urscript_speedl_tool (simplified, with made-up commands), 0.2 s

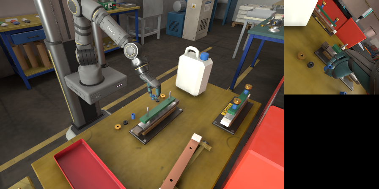R 49 440 587, 0 100 0, 72 0 -69, 8, tips 13 29 104, 20 51 105, 5 47 105. Base. Camera 497, 0 59 81, 100 0 0

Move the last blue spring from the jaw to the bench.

speedl(in_tool([0.001, -0.011, 0.091, 0.00, 0.00, 0.00]), a=5)
rq_move(255)
set_thumb([0.000, 0.000, 0.000])
set_index([0.000, 0.000, 0.000])
set_middle([0.000, 0.000, 0.000])
set_base([0.000, 0.000, 0.00])
